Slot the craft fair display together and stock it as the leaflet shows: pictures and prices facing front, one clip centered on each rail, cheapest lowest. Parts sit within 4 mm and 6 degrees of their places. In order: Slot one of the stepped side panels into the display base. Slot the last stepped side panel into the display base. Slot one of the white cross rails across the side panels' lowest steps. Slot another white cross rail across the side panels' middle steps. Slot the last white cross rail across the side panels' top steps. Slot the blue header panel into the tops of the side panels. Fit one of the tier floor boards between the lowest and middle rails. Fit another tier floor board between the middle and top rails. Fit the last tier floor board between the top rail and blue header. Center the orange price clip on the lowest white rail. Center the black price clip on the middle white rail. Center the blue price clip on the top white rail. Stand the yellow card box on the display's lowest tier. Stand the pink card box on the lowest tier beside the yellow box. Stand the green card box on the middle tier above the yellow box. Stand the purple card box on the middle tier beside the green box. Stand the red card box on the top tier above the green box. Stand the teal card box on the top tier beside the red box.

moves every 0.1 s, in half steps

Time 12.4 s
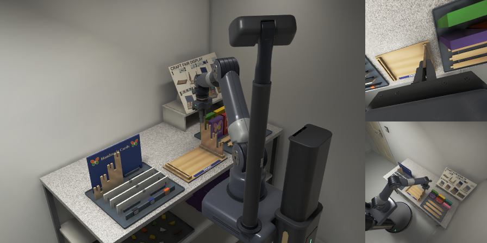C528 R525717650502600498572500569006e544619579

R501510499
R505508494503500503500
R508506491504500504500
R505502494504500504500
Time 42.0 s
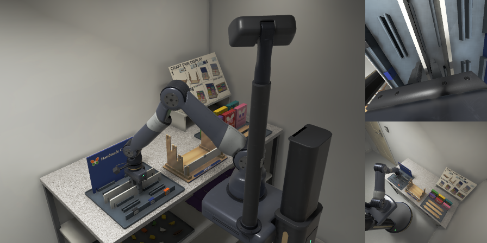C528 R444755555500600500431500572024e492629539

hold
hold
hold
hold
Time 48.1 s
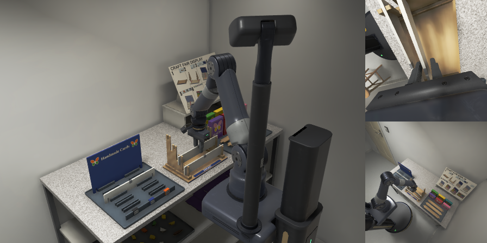C528 R518739612500600500431500572024e538611567

R503466500
R501448499
R498440496
R485444489
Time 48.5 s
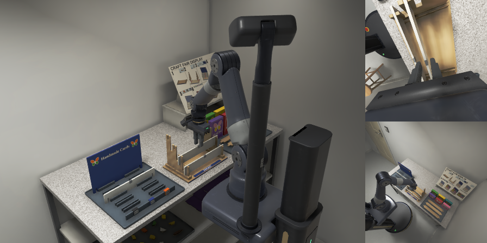C528 R517728611500600500431500572024e541607561

R469452477
R449460464
R434464453
R423468445
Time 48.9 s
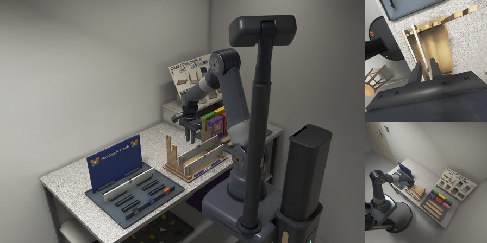C528 R505719603500600500431500572024e539603553

R415472441
R413482441
R411494443
R410510444
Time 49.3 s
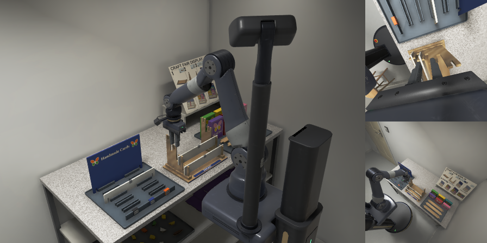C528 R485716590500600500431500573024e533602546

R410524447
R414534451
R413540453
R413542456
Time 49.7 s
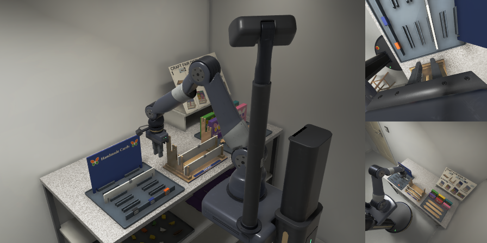C528 R468723581500600500431500572024e520608545

R413544456
R415546457
R413546456
R420544459
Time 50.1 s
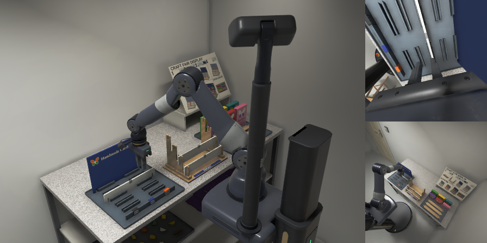C528 R447734570500600500431500573024e505617544

R429542465
R445538471
R467532483
R484522491
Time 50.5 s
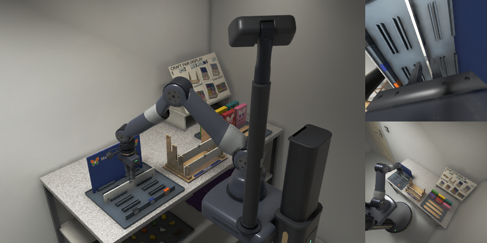C528 R436743564500600500431500573024e495626542

R493512496501498501500
hold
hold
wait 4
R504498501
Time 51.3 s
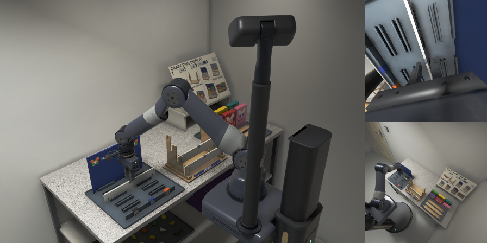C528 R435744564500600501431499572024e494628542

hold
hold
hold
R503512500
R503526500
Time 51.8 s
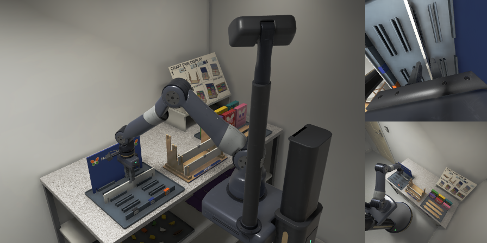C528 R435745564500600501431499572024e494628542

R503536500
R500538500
R501534499
R503526500
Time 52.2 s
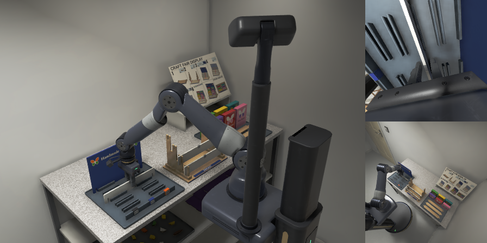C528 R435753564500600501431500572024e490633543

R503514500
hold
hold
R503498500499500501476
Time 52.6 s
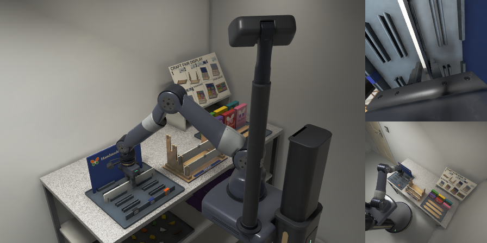C528 R435755564500600501431499572024e490634543

hold
hold
hold
hold
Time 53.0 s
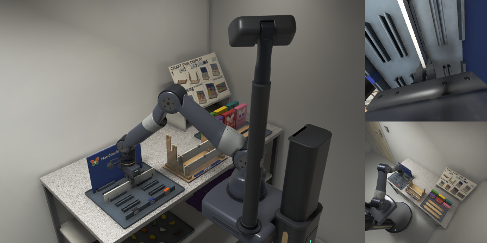C528 R435755564499600500431499572006e490634544

hold
R503494500
R503478500
R503462500
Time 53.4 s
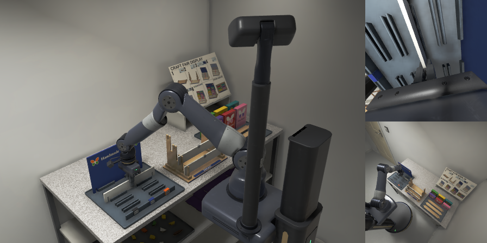C528 R435752564499600500431499572005e490633543

R509450502
R517442505
R530426506
R541416508
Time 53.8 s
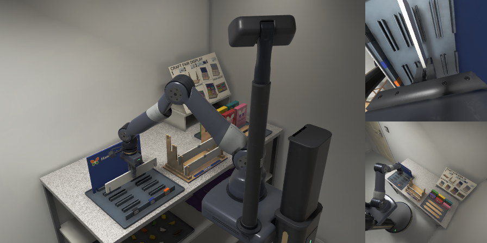C528 R438741565499600500431499572005e497624542

R551408512501502499500
R554410515
R557414517499500499500
R563418526
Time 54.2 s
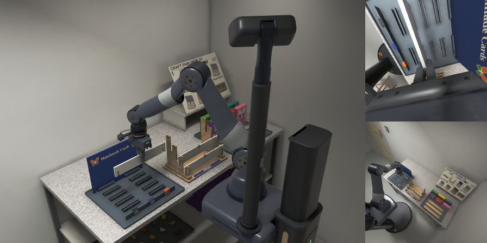C528 R450721568499600500431499572005e511611540

R569432537
R576446548
R580464558
R580480563
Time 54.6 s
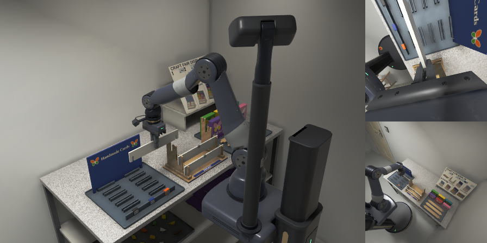C528 R468709580499600500431500572005e525603540

R581492566
R581496569
R582500570
R579502570
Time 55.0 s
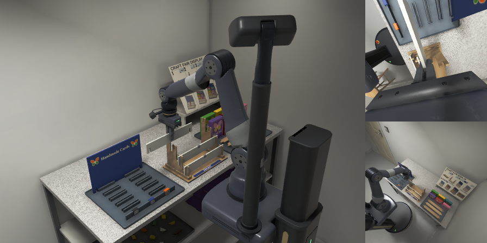C528 R485709595500600499431500572005e533602545

R578504572
R575506572
R572508569
R568510565
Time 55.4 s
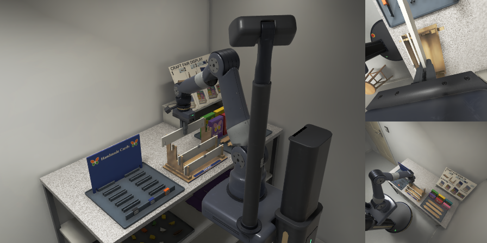C528 R500710608500600500431500572005e538602551

R556510554
R543510542
R528514529
R519516518
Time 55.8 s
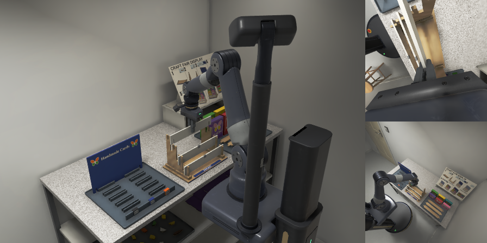C528 R510713619500600500431500572005e541605557

R510510509
R506504503
R503502500
hold
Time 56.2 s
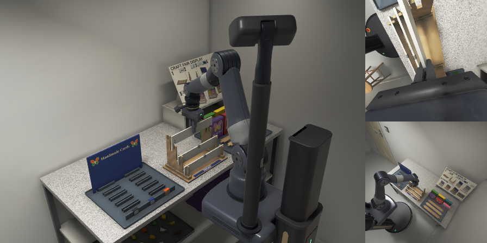C528 R511715620500600500431500572005e541605559

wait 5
R500498497
hold
hold
hold
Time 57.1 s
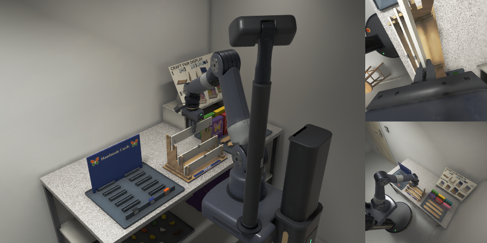C528 R511715619500600500431500572005e541605559

R501502499
R503504500
R501508501
R500512500
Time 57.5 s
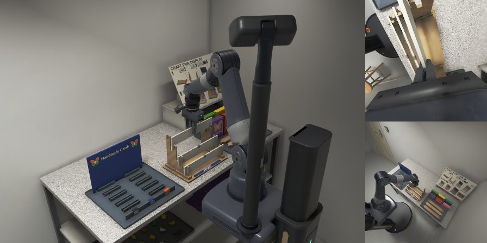C528 R511716620500600500431500572005e540606559

R501516499
R501522499
R501526499
R501524499
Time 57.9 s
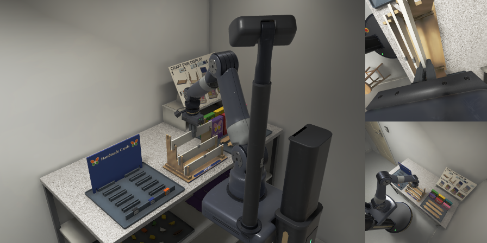C528 R511722619500600500431500572005e539607562

R501520499
R501518499
R501524499
R501528499
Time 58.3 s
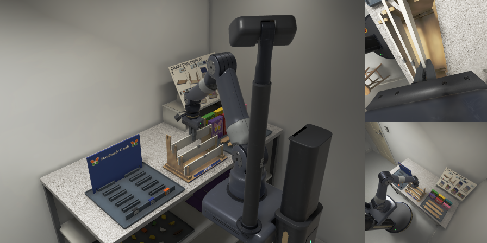C528 R511727619500600500431500572005e538609564

R501522499
R501510499
hold
hold
R501500499500500500519
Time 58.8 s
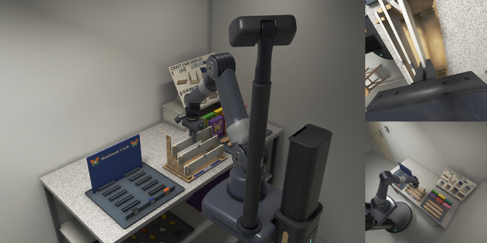C528 R511729619500600500431500572005e537610566

hold
hold
hold
hold
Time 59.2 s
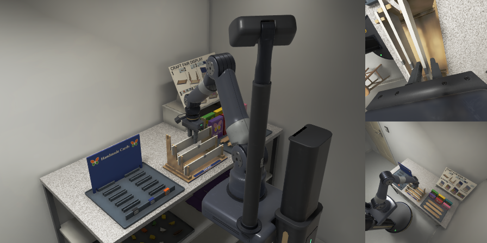C528 R511729619500600500431500572024e537611566

hold
R500488500
R501468499
R501452499
R500444497
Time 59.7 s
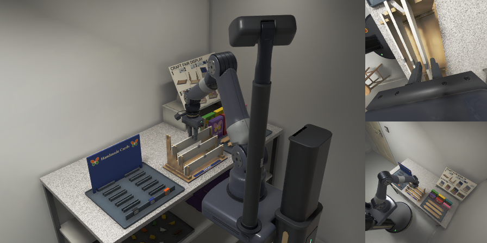C528 R511723619500600500431500572024e539608563

R488446495
R471456490
R454464482
R438468476
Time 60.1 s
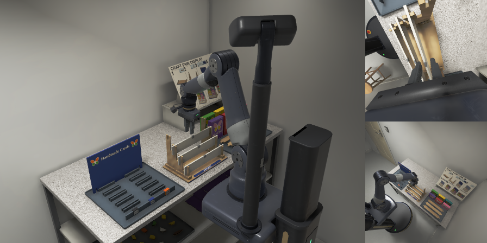C528 R505713617500600500431500572024e539605557

R424468471
R417472467
R411474464
R409478463
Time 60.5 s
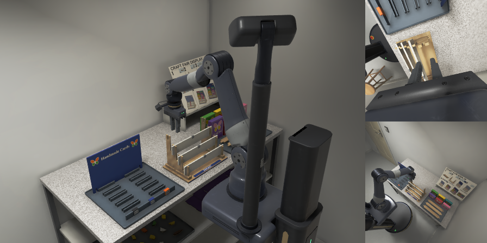C528 R487707610500600500431500572024e532605553

R409484463
R408488461
R408490461
R408492461
